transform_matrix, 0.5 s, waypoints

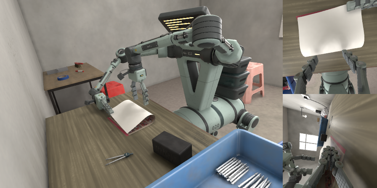R 623 -73 35, -6 99 -15, 1 -15 -99, 1. L 482 16 92, -1 -2 -100, 10 -99 1, 79. Camera 826 748 454, -40 -83 -38, -87 48 -13
right matrix: 0.998 0.008 -0.059 0.623 0.060 -0.154 0.986 -0.073 -0.001 -0.988 -0.154 0.035; gripper: 0.001
left matrix: 0.995 0.102 -0.012 0.482 0.102 -0.995 -0.015 0.016 -0.014 0.014 -1.000 0.092; gripper: 0.079

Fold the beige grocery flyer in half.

right matrix: 0.998 0.006 -0.059 0.623 0.059 -0.154 0.986 -0.073 -0.003 -0.988 -0.155 0.035; gripper: 0.000
left matrix: 0.998 0.062 0.001 0.474 0.062 -0.998 0.001 0.007 0.001 -0.001 -1.000 0.038
